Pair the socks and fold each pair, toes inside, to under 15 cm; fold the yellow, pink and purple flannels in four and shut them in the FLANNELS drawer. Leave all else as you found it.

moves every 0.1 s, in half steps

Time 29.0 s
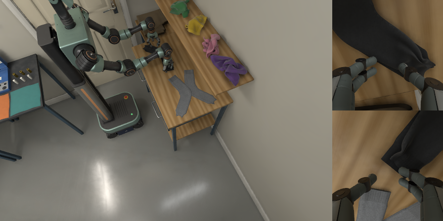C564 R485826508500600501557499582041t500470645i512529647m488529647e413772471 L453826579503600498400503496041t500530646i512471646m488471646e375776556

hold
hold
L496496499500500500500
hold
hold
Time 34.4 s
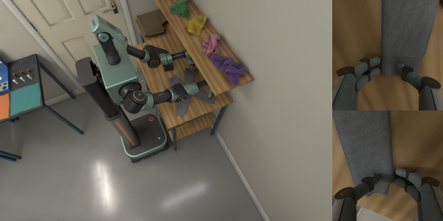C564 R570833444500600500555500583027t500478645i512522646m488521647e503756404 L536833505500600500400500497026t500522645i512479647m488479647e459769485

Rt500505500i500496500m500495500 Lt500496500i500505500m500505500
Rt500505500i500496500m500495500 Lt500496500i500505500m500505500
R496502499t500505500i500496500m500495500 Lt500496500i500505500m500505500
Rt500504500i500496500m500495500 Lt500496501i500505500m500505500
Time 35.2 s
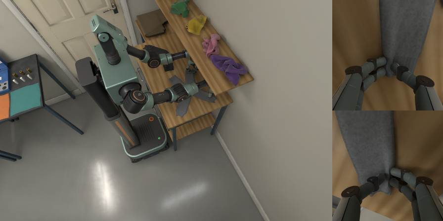C564 R570833444500600500555500583007t500487645i512513646m488510647e503756404 L536833505500600500400500497005t500513645i512490647m488491647e459769485

Rt500504500i500496500m500495500 Lt500495500i500506500m500506500
Rt500504501i500496501m500495500 Lt500495500i500506499m500506499
Rt500504501i500496501m500495500 Lt500495500i500506499m500506499
Rt500504501i500495500m500494500 Lt500499500i500504500m500503500
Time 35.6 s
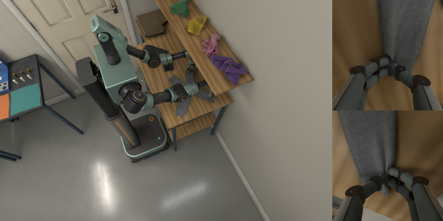C564 R570833444500600500555500583000t500492646i512509647m488505647e503756404 L536833505500600500400500497000t500510646i512495647m488495647e459769485

Rt500505500i500493499 Lt500491496i500507497m500508497
Rt500501499i500493499 Lt500483491i500514493m500515493
Ri500494499 Lt500477487i500518490m500519489
Rt500507497i500496498m500493497 Lm500518490
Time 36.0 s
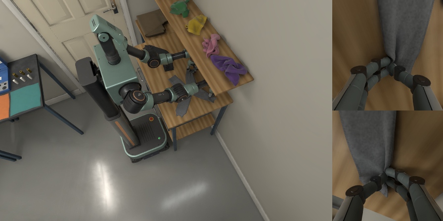C564 R570833444500600500555500583000t500491646i512504647m488504648e503756404 L536833505500600500400500497000t500509645i512497646m488497647e459769485

Rt500516493i500491495m500487493 Lt500478488
Rt500523488i500485492m500481490
Rt500524487i500484491m500479489
hold
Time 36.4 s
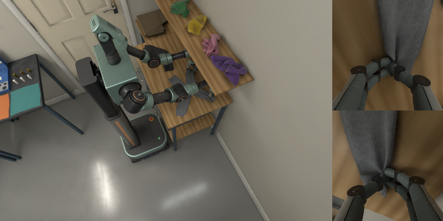C564 R570833444500600500555500583000t500494645i512502646m488504648e503756404 L536833505500600500400500497000t500508645i512497646m488497647e459769485

hold
hold
R494498498504500495500 L497496501498500495500
R493490497509500488500 L496488500498500488500
R493482497513500484500 L494480500498500484500
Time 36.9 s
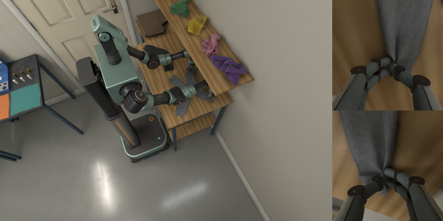C564 R570832444506600504555493583000t500495645i512502645m488504648e499763403 L536832506505600499400505497000t500508645i512497646m488497647e457772485

R491476496515500480500 L493474497497500481500
R490474494517500479500 L494470500495500481500
R490472494520506482500 L494472500494498478500
R491470494523512486500 L493474501493494474500
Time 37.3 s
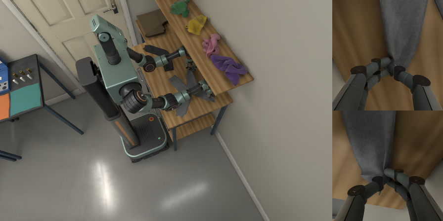C564 R569826443520597517555475579000t500495645i512502645m488504648e487775398 L536826505521598495402520496000t500508645i512497646m488497647e450778483

R491470494527514487500 L492474499492492471500
R490468494527512487500 L492472499492494471500
R490468494527512487500 L490472498493494474500
R489470496526514489500 L491472501493492474500
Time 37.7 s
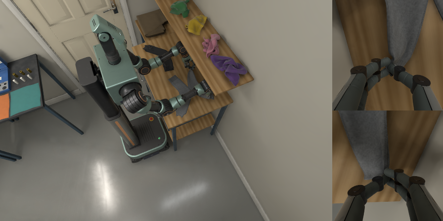C564 R567820442531589533559455567000t500495645i512502645m488504648e479783393 L535820505541591492409540489000t500508645i512497646m488497647e439784482

R489472496526514489500 L492474499491492473500
R487468495526514489500 L490472498493494474500
R480462490525512493500 L484466496493492475500
R473458487524512499500 L481460493491492479500
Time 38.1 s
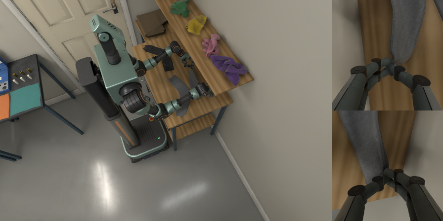C564 R565813441540580545562440551000t500496645i512501645m488504648e471787387 L533814505557581490419555481000t500508645i512497646m488497647e430789482

R469456485523514503500i500487493 L480458492492492482500
R469456485523514503500 L479458494492490482500
R469454485523512503500t500514491 L479458494492490482500
R467456485523512503500 L477460493491492484500
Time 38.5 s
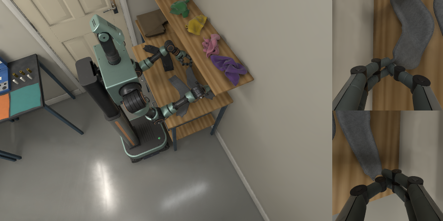C564 R558803438543573554567434535000t500502642i512497643m488498646e465790381 L529805503568573490428563473000t500508645i512497646m488497647e422791481

R465466486517512505500t500494503i500507504m500506501 L474470490492492488500
R463476485512510507500 L470480488491492494500
R461478484512510509500t500494503 L468484487492492499500
R459480484512510509500t500497502i500504502m500501500 L470484490492492499500
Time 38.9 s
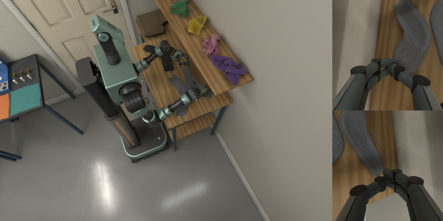C564 R551798435544569557573435522000t500501643i512499644m488501646e459792377 L523801501571570489432564465000t500508645i512497646m488497647e415793479

R459480484512510509500t500496502i500505502m500502500 L470482488493492497500
R463482485510508508500t500494502i500506502m500503501 L472484489493494497500
R478488491t500493502i500507503m500504501 L481490493494496500500
R493494497501502503500
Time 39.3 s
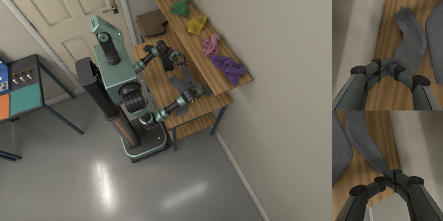C564 R544795433544568559577438515000t500501642i512499644m488501646e454793374 L518798499572568489434563459000t500508645i512497646m488497647e411793478

Ri500506503 L500500500500500500500
R500500500t500494502 L500500500
hold
R496498499t500494502i500507503
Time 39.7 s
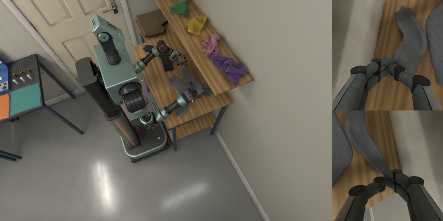C564 R545795433543568559577438515000t500500642i512499644m488501646e454793374 L519798499572568489434563459000t500508645i512497646m488497647e411793478

Rt500494501 L496496499
R496498499
Rt500494501i500508503 L498498499
Rt500494501
Rt500493502m500505502
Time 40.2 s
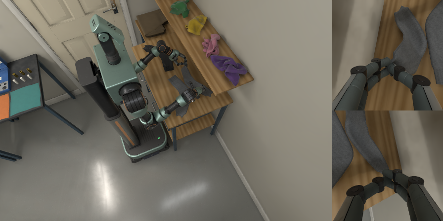C564 R545795433543568559577438515000t500499640i512498643m488501645e454793374 L519798499572568489434563459000t500508645i512497646m488497647e411793478

Ri500509504
R498502499i500510504m500506502
R498508499e503510499 L498496499e508510501
R498518499e503522499 Le514520503
R500526500e503530499 Le517528505
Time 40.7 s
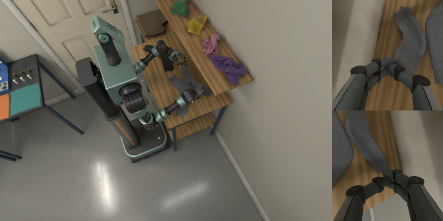C564 R544797433543568559577438515000t500499640i512498643m488501645e454796374 L518798499572568489434563459000t500508645i512497646m488497647e412796478

R500530500m500507502e502534501 Le519530506
R498532499e502536501 Le521532506
R498530499e500534500 L498498499e519530506
R498522499m500505502e500526500 L498498499e516524504
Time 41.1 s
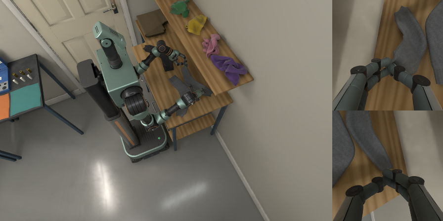C564 R545804433543568559577438515000t500498641i512498643m488506646e454803374 L519798499572568489434563459000t500508645i512497646m488497647e415802479

R498512499t500494502m500502501e500516500 Le509514504
hold
Rm500499500
Rm500498500
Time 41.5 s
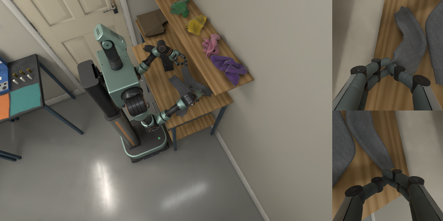C564 R545806433544568559577438515000t500497640i512498643m488507647e454805374 L518798499572568489434563459000t500508645i512497646m488497647e417804479

Rm500497499
Rm500497499
R501502503497498501500t500494502i500511505m500498499
R511512515488492502500t500485503i500520506m500507500
R522518526478488502500t500473504i500529506m500518501
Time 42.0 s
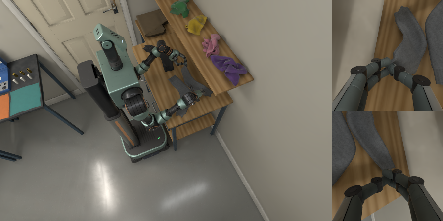C564 R546808434542571557577439519000t500495641i512500643m488506647e456804376 L518798499572568489434563459000t500508645i512497646m488497647e416804479

R526522532473486502500t500472503i500532505m500522500
R527522530473484504500t500480501i500522501m500519500
R529522518473484504500t500490500i500512499
R535520505473486504500t500497501i500505499
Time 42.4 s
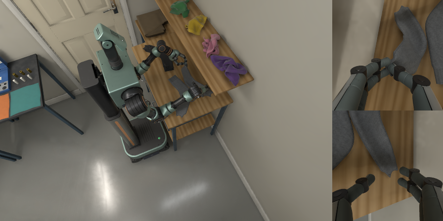C564 R552813440534582546575447539047t500466644i512532648m488529647e465800389 L519798499572568489434563459000t500508645i512497646m488497647e416804479

R534522501473486504500i500500499
R535522505473486504500t500502500
R532522513475486503500t500502500
R527520517474486505500i500499499
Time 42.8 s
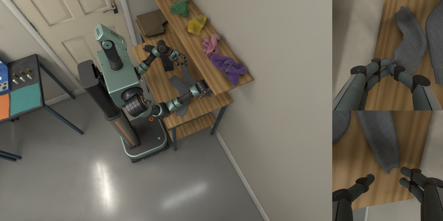C564 R559818441527591533572459556048t500467645i512532647m488531647e475795394 L519798499572568489434563459000t500508645i512497646m488497647e416804479

R518520525477486510500
R511520530478488513500t500501501i500499500
R507520537479488515500i500499500m500499499
R504520543481488516500
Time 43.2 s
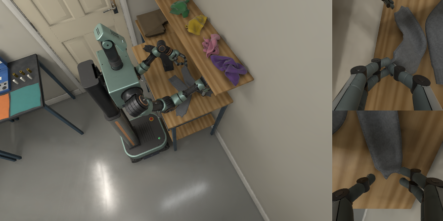C564 R562823447516597519569476568046t500468645i512531647m488530647e484787402 L518798499572568489434563459000t500508645i512497646m488497647e416804479

R501520550481488516500t500501500i500499500
R500520549480488513500
R501518541482490512500
R503516529484492513500
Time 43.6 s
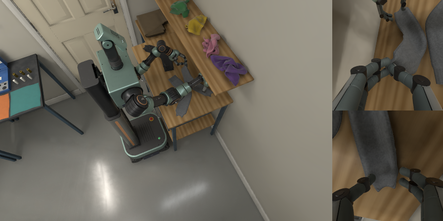C564 R563828457504600505564493576045t500468645i512531647m488530646e493773410 L518798499572568489434563459000t500508645i512497646m488497647e416804479

R502510516490494509500
R500504504
hold
R497498497500500500500
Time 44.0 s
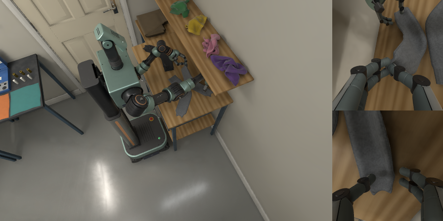C564 R564830459500600501562500578045t500468645i512530647m488530646e498766413 L519798499572568489434563459000t500508645i512497646m488497647e416804479

hold
hold
R496500499
R497504497
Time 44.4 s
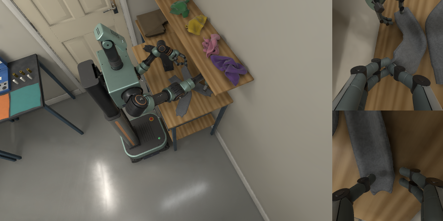C564 R563830459500600500562500578045t500468645i512530647m488530646e498765413 L518798499572568489434563459000t500508645i512497646m488497647e416804479

R497508497
R497512497
R498512499
R498512499
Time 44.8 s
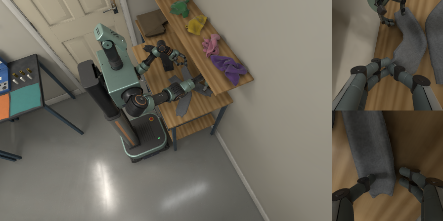C564 R563832459500600500562500578045t500468645i512530647m488530646e499765412 L518798499572568489434563459000t500508645i512497646m488497647e416804479

R496510499
R497506497
hold
hold
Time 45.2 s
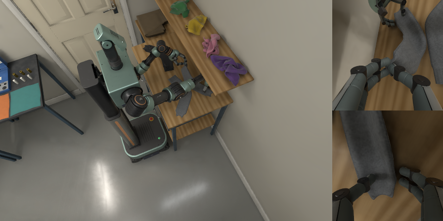C564 R563833459500600500562500578044t500469645i512530647m488530646e499764413 L518798499572568489434563459000t500508645i512497646m488497647e416804479

Rt500504501i500495500m500496501
Rm500496500
Rt500505500i500495500m500495500
Rt500506500i500495500m500495500
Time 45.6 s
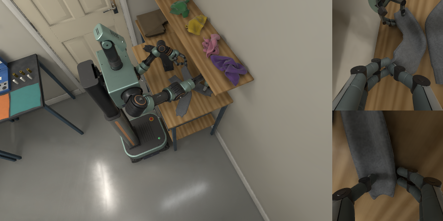C564 R563833459500600500562501578037t500471646i512525647m488525647e500764413 L518798499572568489434563459000t500508645i512497646m488497647e416804479

Ri500495500m500495500
Rt500505500i500495500m500495500
Rt500505500i500495500m500495500
Rt500505500i500495500m500495500
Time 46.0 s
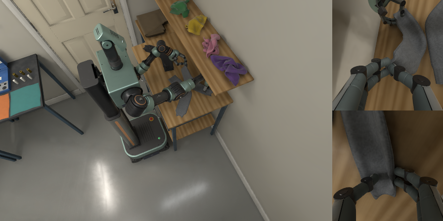C564 R563833459500600500562501578027t500476646i512520647m488519647e500764413 L518798499572568489434563459000t500508645i512497646m488497647e416804479

Rt500505500i500495500m500495500
Rt500505500i500495500m500495500
Rt500505500i500495500m500495500
Rt500505500i500495500m500495500
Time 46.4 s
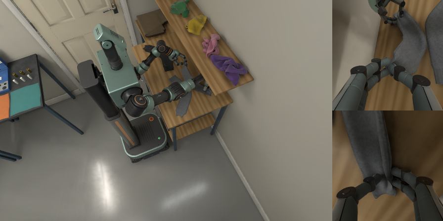C564 R563833459500600500562500578016t500480645i512514647m488514647e500764413 L518798499572568489434563459000t500508645i512497646m488497647e416804479

Rt500505500i500494500m500495500
Rt500504500i500494500m500495500
Rt500504501i500494500m500495500
R498506499t500504501i500494500m500494500
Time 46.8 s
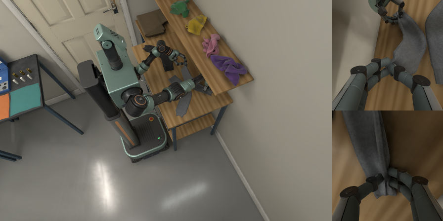C564 R563833459500600500562500578006t500485645i512507647m488508647e499764413 L518798499572568489434563459000t500508645i512497646m488497647e416804479

Rt500504501i500494500m500494500
Rt500499500i500494500m500494500
Rt500501499i500498499m500498499
Rt500510496i500492496m500492496
